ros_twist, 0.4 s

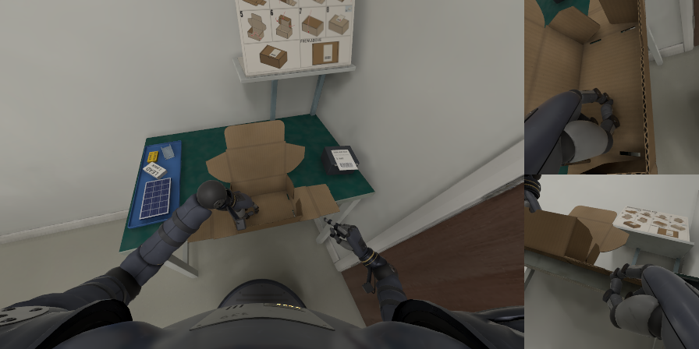R 374 -262 686, 55 70 -45, 47 18 86, 0, tips 33 78 94, 28 110 121, 5 40 64, -10 38 59, -22 37 55. L 388 76 776, -13 18 -98, -66 72 22, 0, tips 32 -78 94, 29 -110 121, 6 -40 64, -10 -38 58, -22 -37 55. Base. Head 0 52. Camera 123 0 1369, 62 0 -79, 0 -100 0

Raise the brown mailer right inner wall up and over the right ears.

right_twist: {linear: {x: 0.095, y: 0.042, z: 0.017}, angular: {x: 0.30, y: -0.10, z: -0.06}}
right_gripper: {position: 0.000}
right_thumb: {thumb_x: 0.000, thumb_y: 0.000, thumb_z: 0.000}
right_index: {index_x: 0.000, index_y: 0.000, index_z: 0.000}
right_middle: {middle_x: 0.000, middle_y: 0.000, middle_z: 0.000}
right_ring: {ring_x: 0.000, ring_y: 0.000, ring_z: 0.000}
right_little: {little_x: 0.000, little_y: 0.000, little_z: 0.000}
left_twist: {linear: {x: 0.000, y: 0.000, z: 0.000}, angular: {x: 0.00, y: 0.00, z: 0.00}}
left_gripper: {position: 0.000}
left_thumb: {thumb_x: 0.000, thumb_y: 0.000, thumb_z: 0.000}
left_index: {index_x: 0.000, index_y: 0.000, index_z: 0.000}
left_middle: {middle_x: 0.000, middle_y: 0.000, middle_z: 0.000}
left_ring: {ring_x: 0.000, ring_y: 0.000, ring_z: 0.000}
left_little: {little_x: 0.000, little_y: 0.000, little_z: 0.000}
cmd_vel: {linear: {x: 0.000, y: 0.000}, angular: {z: 0.000}}
head: {pan: 0.00, tilt: 0.00}
